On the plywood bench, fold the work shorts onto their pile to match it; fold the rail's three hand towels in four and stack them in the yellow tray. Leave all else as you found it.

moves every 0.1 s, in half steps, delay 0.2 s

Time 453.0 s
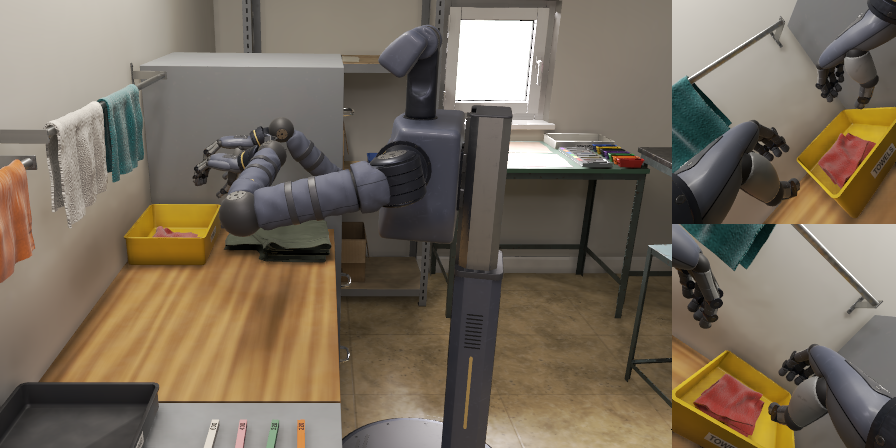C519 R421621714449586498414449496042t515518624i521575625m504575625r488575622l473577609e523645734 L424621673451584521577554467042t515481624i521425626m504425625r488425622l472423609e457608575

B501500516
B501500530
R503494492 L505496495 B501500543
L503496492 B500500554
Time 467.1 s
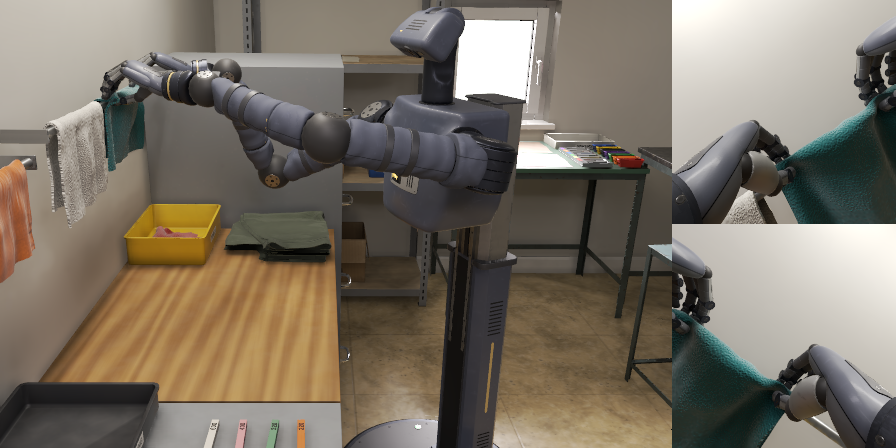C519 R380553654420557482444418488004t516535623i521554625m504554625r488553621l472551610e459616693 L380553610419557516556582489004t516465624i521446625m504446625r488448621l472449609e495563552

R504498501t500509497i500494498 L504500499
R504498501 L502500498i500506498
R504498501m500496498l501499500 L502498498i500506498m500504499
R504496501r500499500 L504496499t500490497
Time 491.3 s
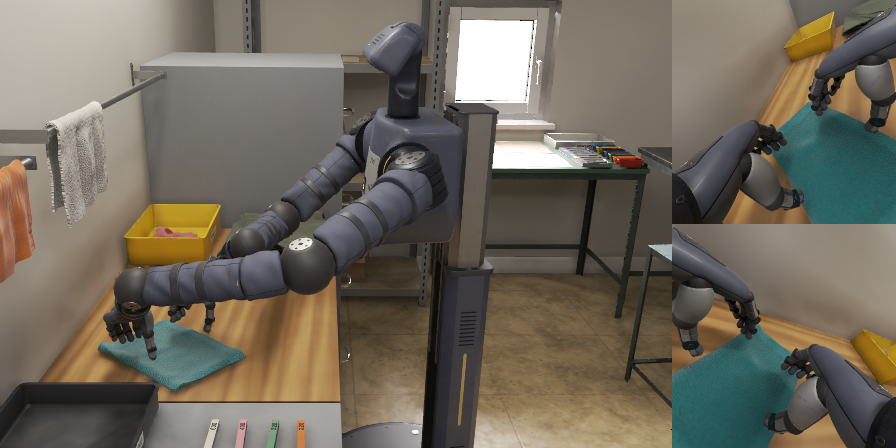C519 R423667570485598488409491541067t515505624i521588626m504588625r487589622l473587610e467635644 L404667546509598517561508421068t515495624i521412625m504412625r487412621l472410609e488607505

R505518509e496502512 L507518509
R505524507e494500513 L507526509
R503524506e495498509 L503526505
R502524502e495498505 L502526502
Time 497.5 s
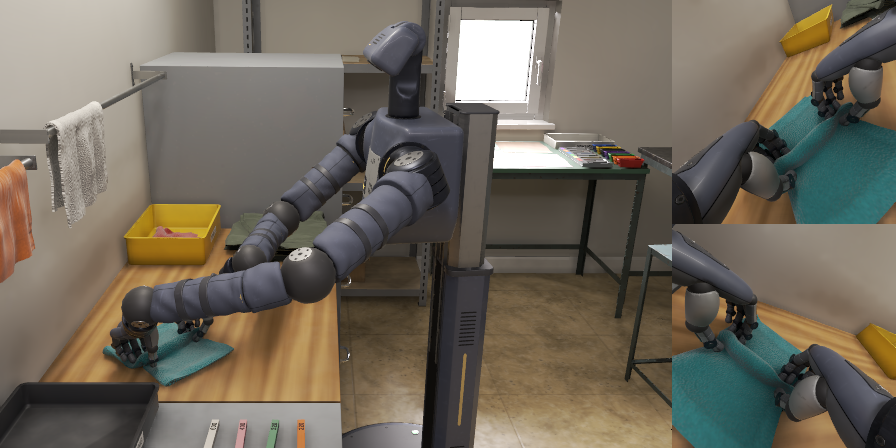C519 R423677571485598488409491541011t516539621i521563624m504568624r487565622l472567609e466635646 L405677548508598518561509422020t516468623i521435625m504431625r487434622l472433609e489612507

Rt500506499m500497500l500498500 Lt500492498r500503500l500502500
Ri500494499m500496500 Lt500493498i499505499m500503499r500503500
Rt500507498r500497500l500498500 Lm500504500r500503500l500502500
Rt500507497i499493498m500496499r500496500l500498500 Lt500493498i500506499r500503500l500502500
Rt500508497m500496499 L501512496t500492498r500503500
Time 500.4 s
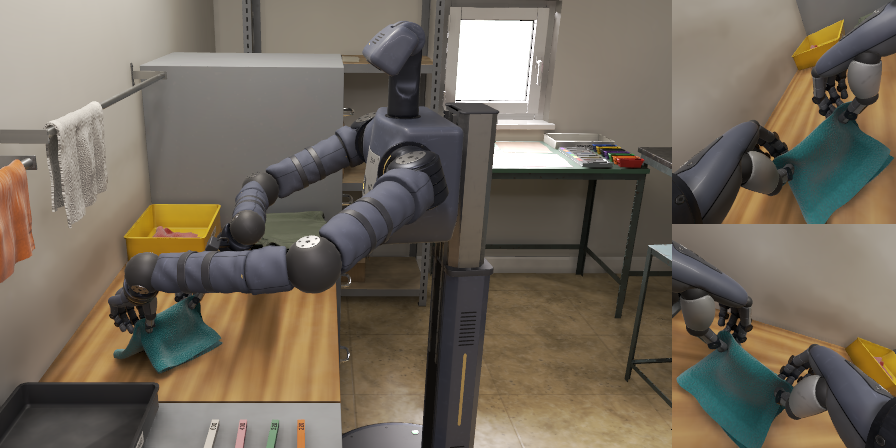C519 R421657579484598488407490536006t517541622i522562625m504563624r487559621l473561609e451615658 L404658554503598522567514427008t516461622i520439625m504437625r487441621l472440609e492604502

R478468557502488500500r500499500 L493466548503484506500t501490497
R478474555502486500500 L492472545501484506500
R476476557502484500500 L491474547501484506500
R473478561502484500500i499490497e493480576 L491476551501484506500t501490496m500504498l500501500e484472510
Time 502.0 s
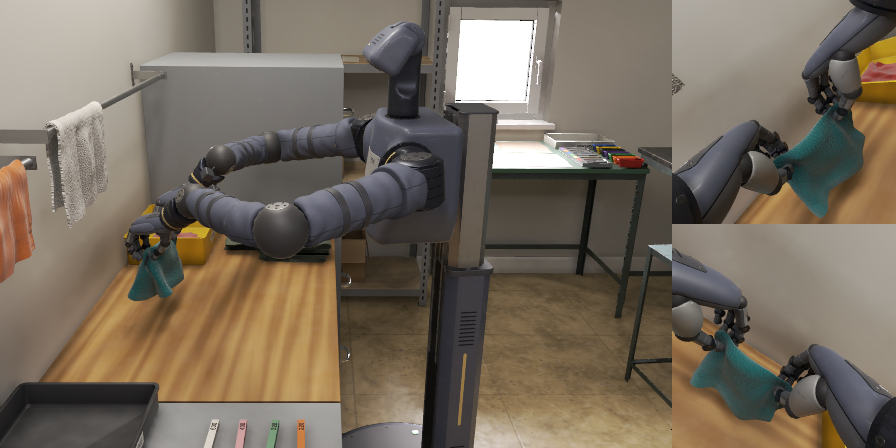C519 R399638630489598485401487492005t518541622i521561625m504562624r487558621l473560609e456602718 L397639601479596520588527462007t515460622i521438625m504437625r487441621l472441609e474595518

R468488566500484502500 L491486563497484504500e466498558
R466488566502482502500 L493488564497484504500
R469490564502482502500 L493488564497484504500
R469490564502484502500 L493488566497482504500
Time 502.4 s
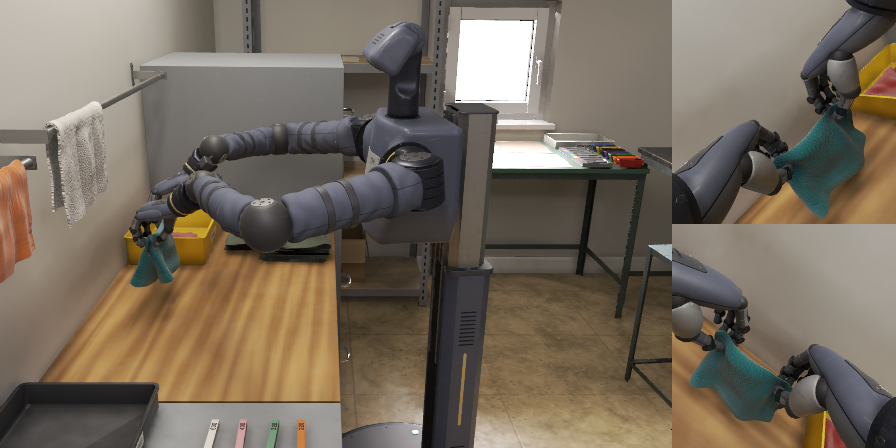C519 R394636642489598484403486482005t518541622i521561625m504562624r487558621l473560609e461600726 L395636613475595517591529471007t515460622i521439625m504437625r487441621l472441609e469596527

R466490566502484502500 L492490568497482504500
R466490566500484502500t498509497 L492492568497484504500e477496578
R466490566500484502500 L492492568497484504500e481492580
R472492559502484502500 L493490562497486504500e485494577
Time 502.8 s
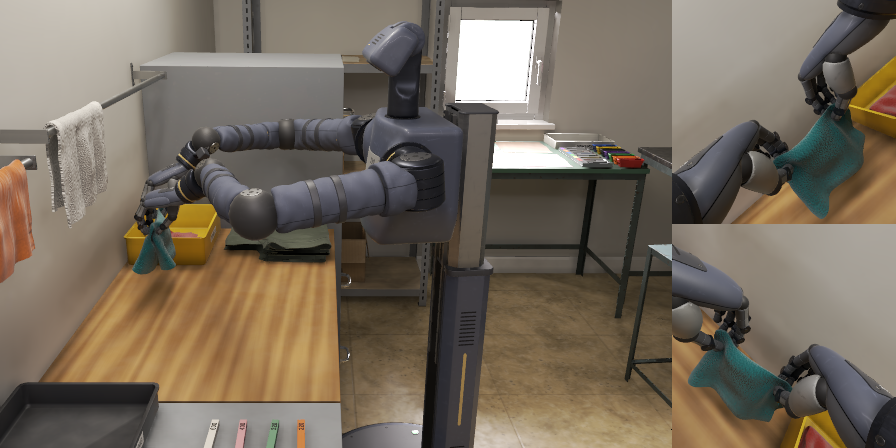C519 R387633657490598484406485468005t519541622i521561625m504561624r487558621l473560609e468597735 L393634628470595511594531484007t515460622i521439625m504437625r487441621l472441609e461596546

R477494547502488502500r500499500l500499500 L495494550497488504500e491494563
R484496530502492502500 L496496532
R492498513
R497500504500500500500 L500498500500498500500
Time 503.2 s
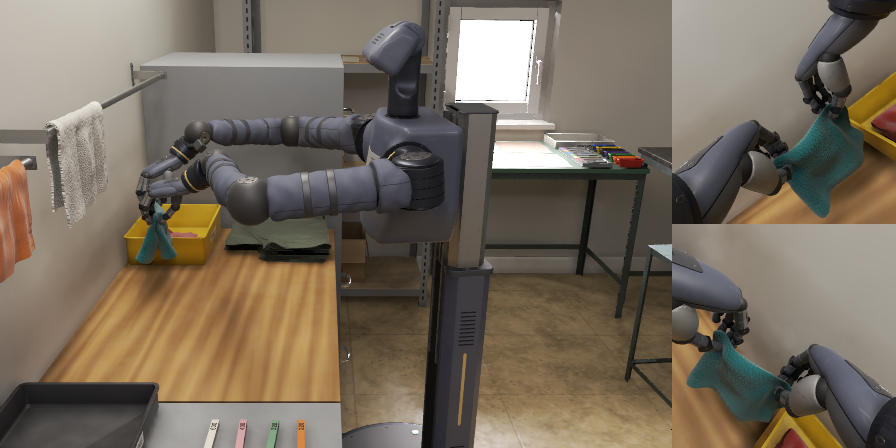C519 R382632668491598483410485458005t519542622i521562625m504561624r487557621l473559609e470596737 L391632640467594506594533492007t515460622i521439625m504437625r487441621l472441609e459594560

R500500500
hold
hold
hold
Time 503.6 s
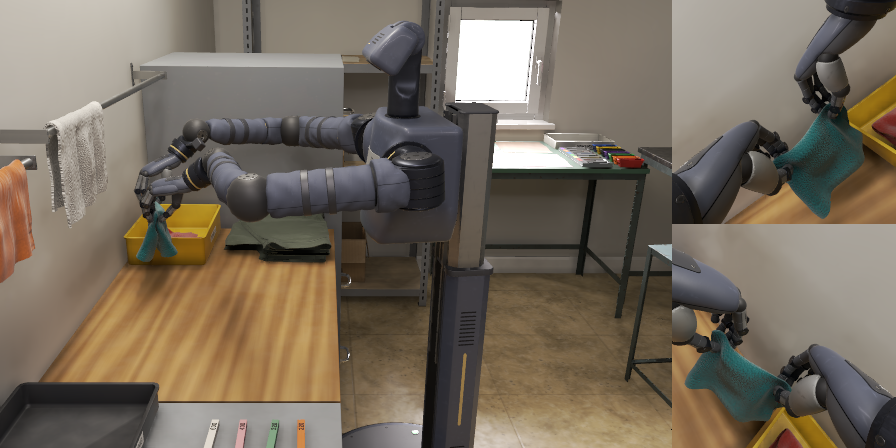C519 R381632669491598483411485458005t519542622i521562625m504561624r487557621l473559609e470596737 L391632641467594506594533493007t515460622i521439625m504437625r487441621l472441609e459594561

hold
hold
hold
hold
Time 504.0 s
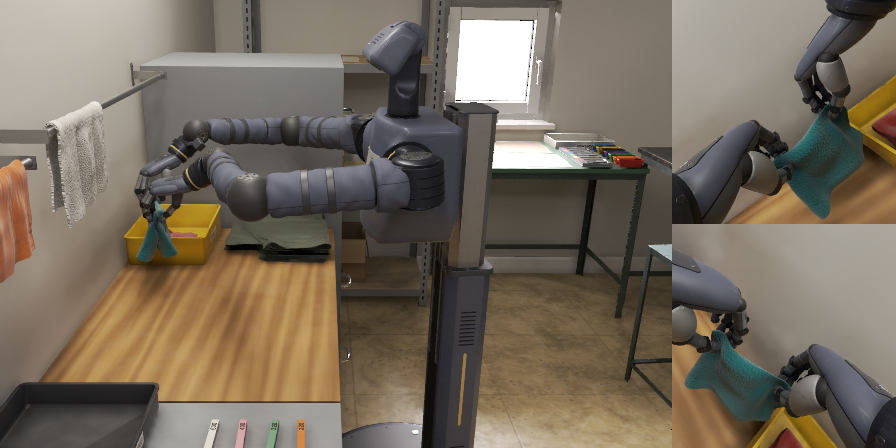C519 R381632669491598483411484458005t519542622i521562625m504561624r487557621l473559609e470596737 L391632641467594506594533493007t515460622i521439625m504437625r487441621l472441609e459594561

Rt498509496
hold
hold
Re499518496
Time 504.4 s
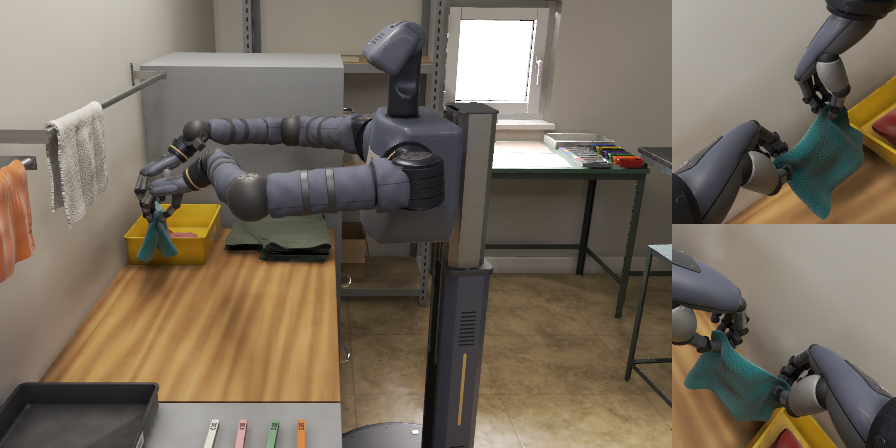C519 R381632669491598483411484458005t519542622i521562625m504561624r487557621l473559609e470596737 L391632641467594506594533493007t515460622i521439625m504437625r487441621l472441609e459594561

Re499538492
Rm500498500e498546488
R500500500e496548483
Re499552482
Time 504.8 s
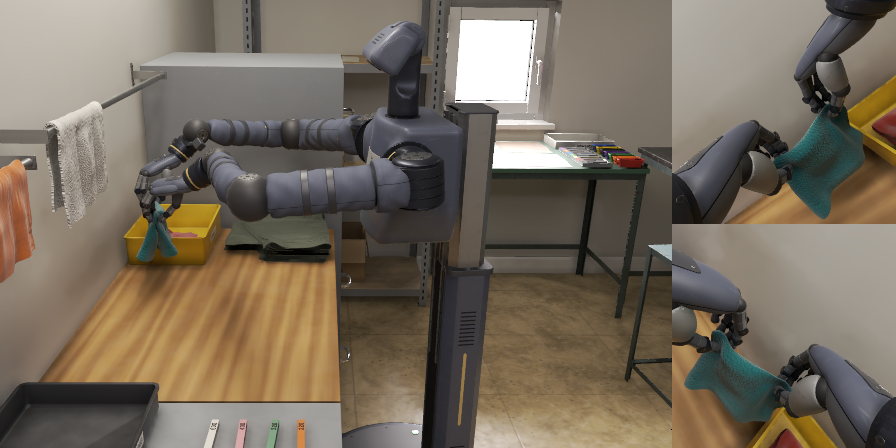C519 R381632669491598483411484458005t519542622i521562625m504561624r487557621l473559609e470602736 L391632641467594506594533493007t515460622i521439625m504437625r487441621l472441609e459594561

Rm500498499e497552477
Re496552473
Re496552469
Re495554463
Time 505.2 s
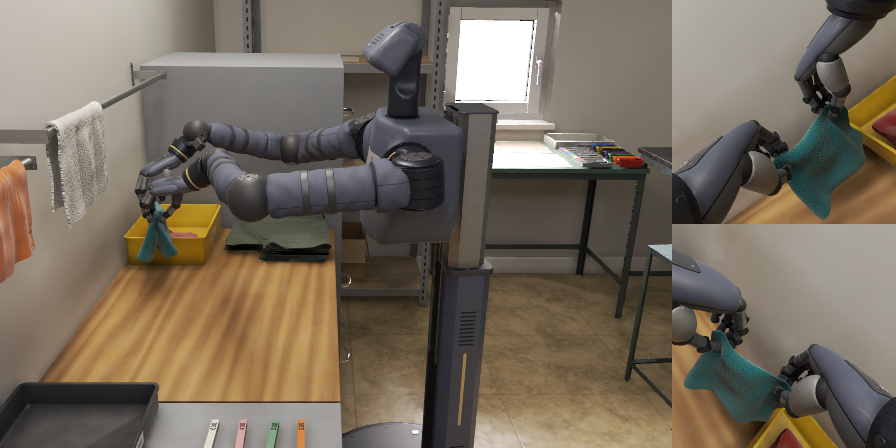C519 R381632669491598483411484458005t518541622i521561625m504561624r487557621l473559609e469614731 L391632641467594506594533493007t515460622i521439625m504437625r487441621l472441609e459594560

Re496552459
Re494550455
Re493550451
Re492548444
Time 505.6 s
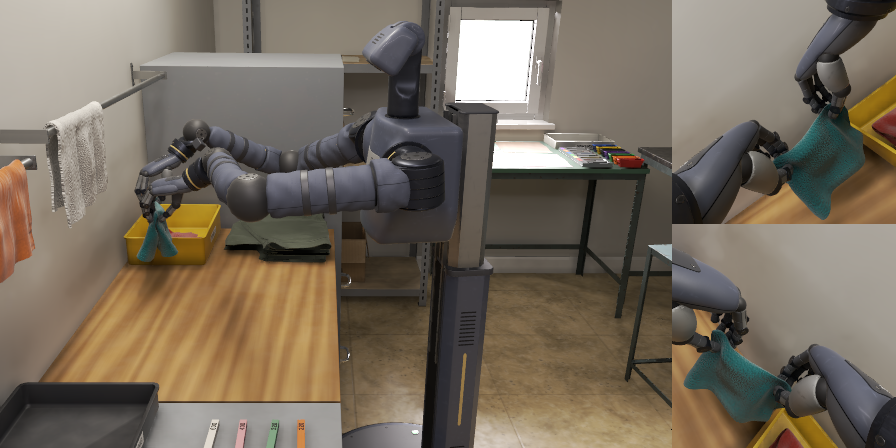C519 R381632669491598483411484458005t518541622i521561625m504561624r487557621l473559609e469625723 L391632641467594506594533493007t515460622i521439625m504437625r487441621l472441609e459594560

Re493544438
Re493532449
hold
hold
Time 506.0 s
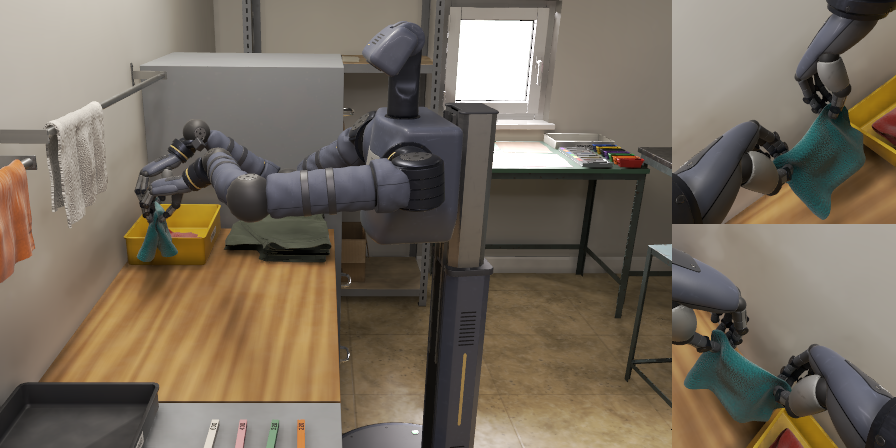C519 R381632669491598483411484458005t518541622i521561625m504561624r487557621l473559609e467634711 L391632641467594506594533493007t515460622i521439625m504437625r487441621l472441609e459594560

hold
hold
hold
hold
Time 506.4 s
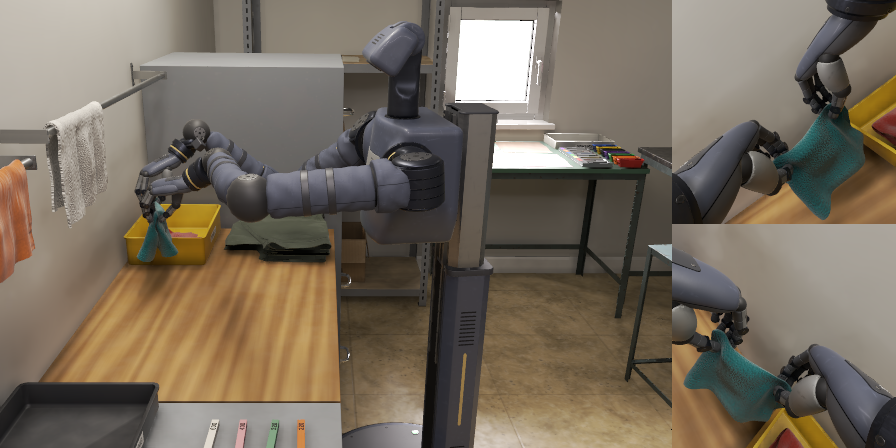C519 R381632669491598483411485458005t518541622i521561625m504561624r487557621l473559609e467634710 L391632641467594506594533493007t515460622i521439625m504437625r487441621l472441609e459594560

B501500495
B502500482
R500498502 B505500464
R499500506 L501500504 B507500448
R499500508 B508500437
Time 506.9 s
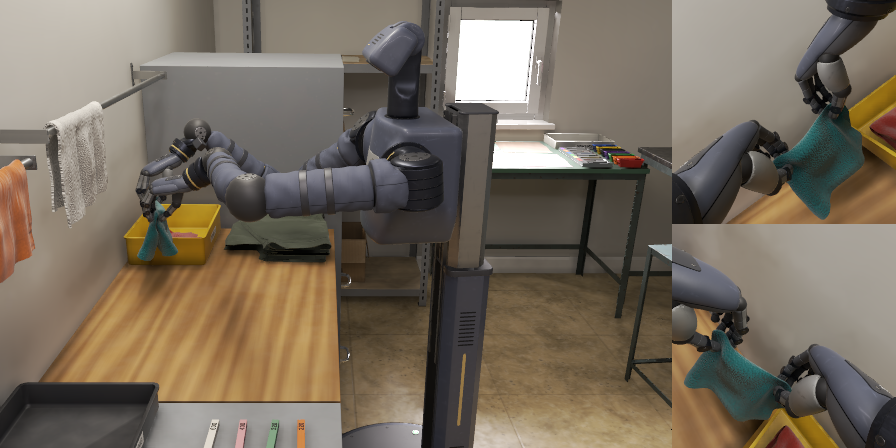C519 R382632674491598484409485461005t518541622i521561625m504561624r487557621l473559609e471634714 L391632646467594507594533490007t515460622i521439625m504437625r487441621l472441609e455594565

R501500506 B509499432
L502500500 B509499432
B508499438
Lt501489496 B507500448
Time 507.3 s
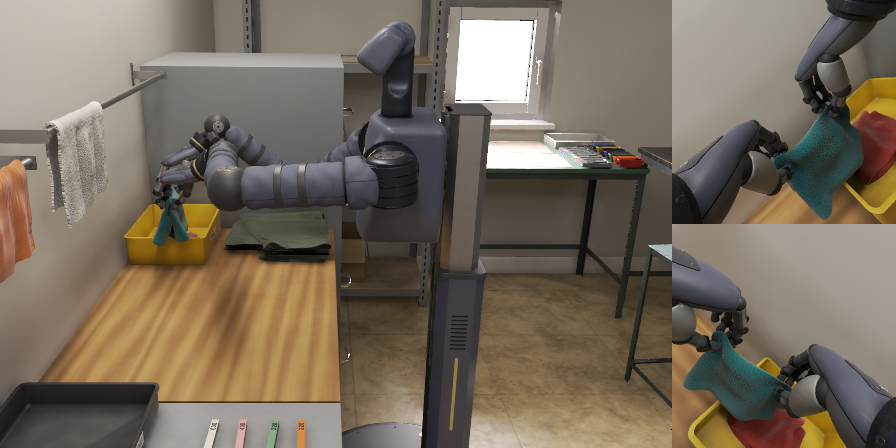C519 R391632705488598486404485478005t517542622i521561625m504561624r487557621l473559609e486634728 L394632676469594513590533473007t515460622i521439625m504437625r487441621l472441609e442595585

L501498496 B505500462
R498498498 B503500478
R497498495 L499498494
L499498492
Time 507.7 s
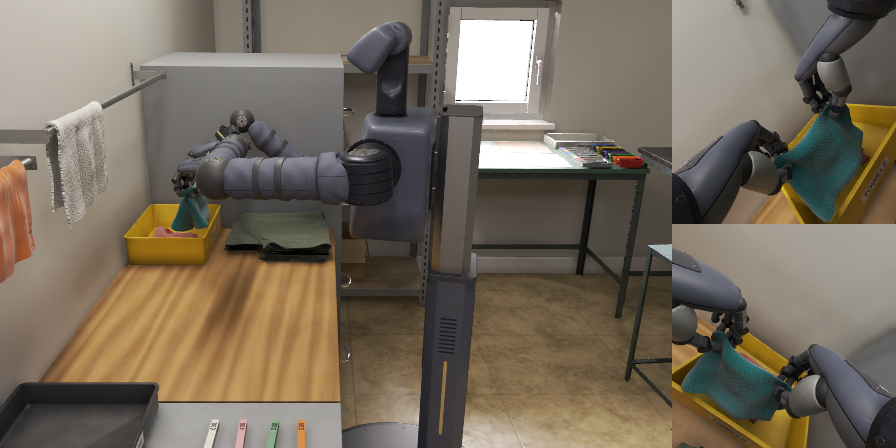C519 R402632727486598487402485492005t517542622i521561625m504561624r487557621l473559609e497634735 L401632698471594517586533460007t516460622i521438625m504438625r487441621l472441609e436595598

R499498496
hold
hold
hold
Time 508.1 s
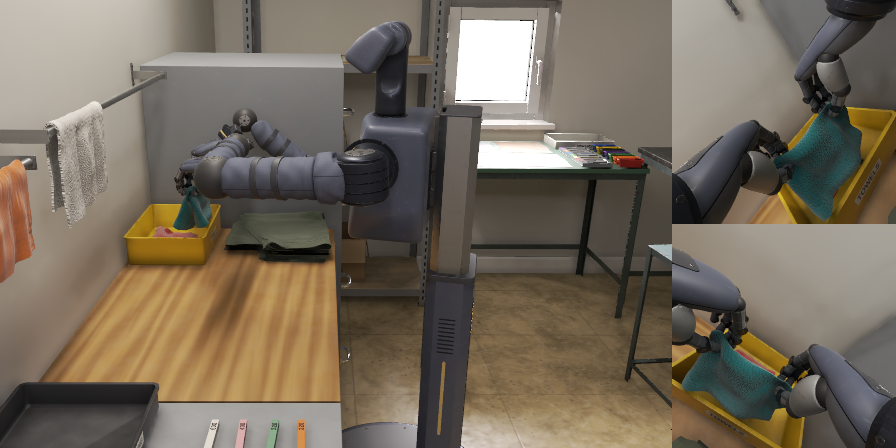C519 R401632727486598488402485492005t517542622i521561625m504561624r487557621l473559609e497634735 L401632697471594517585533460007t516460622i521438625m504438625r487441621l472441609e436595598

hold
L500500498
hold
R500500500
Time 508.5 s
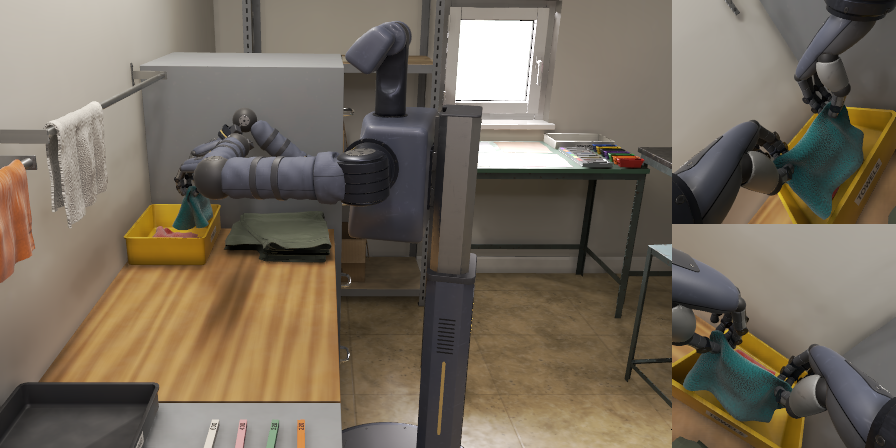C519 R401632727486598487402485492005t517542622i521561625m504561624r487557621l473559609e497634735 L401632697471594517585533460007t516460622i521438625m504438625r487441621l472441609e436595598

hold
hold
hold
hold
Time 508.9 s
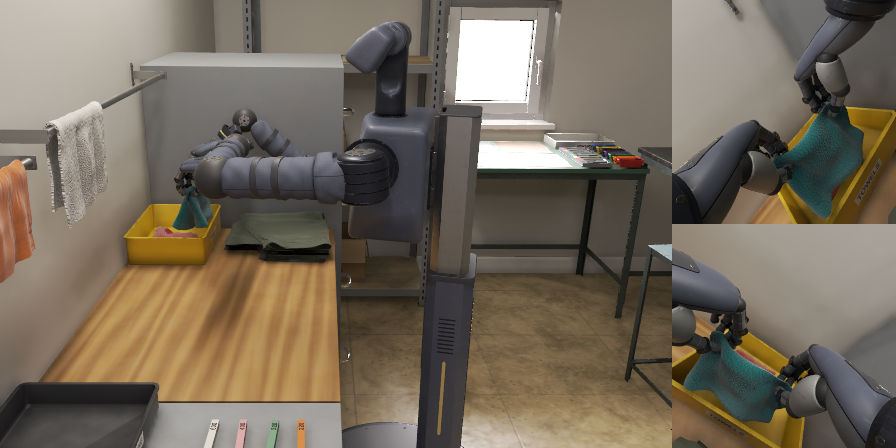C519 R401632727486598488402485492005t517542622i521561625m504561624r487557621l473559609e496634735 L401632697471594517585533460007t516460622i521438625m504438625r487441621l472441609e436595598

hold
hold
hold
hold
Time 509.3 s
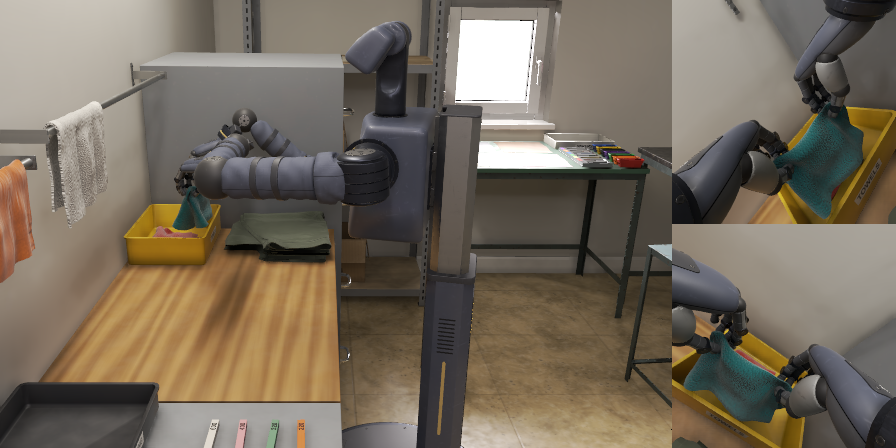C519 R401632727486598488402485492005t517541622i521561625m504561624r487557621l473559609e497634735 L401632697471594517585533460007t516460622i521438625m504438625r487441621l472441609e436595598

hold
hold
hold
hold
